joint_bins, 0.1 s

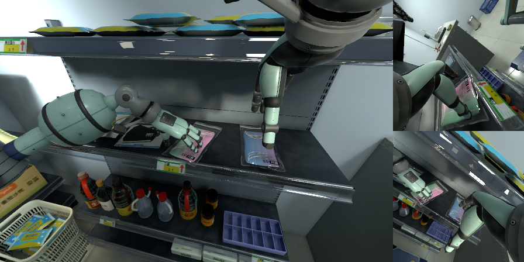R joints 132 29 -82 122 98 -97 93, 382 -41 238, 0 0 -100, 100 0 0, 96, tips 15 -12 123, 21 106 124, 4 106 125, -13 107 122. L joints 72 55 -58 113 99 -65 -49, 515 153 50, 38 -9 -92, 10 99 -6, 92, tips 15 8 124, 21 -96 127, 4 -101 125, -12 -101 122. Torso joints 325. Camera 135 19 361, 82 18 -54, 21 -98 0

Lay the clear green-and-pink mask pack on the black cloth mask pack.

128 128 128 128 128 128 128 255 128 128 128 128 128 128 128 128 128 128 128 128 130 119 127 113 129 124 115 243 128 128 128 128 128 128 128 128 128 128 128 128 128
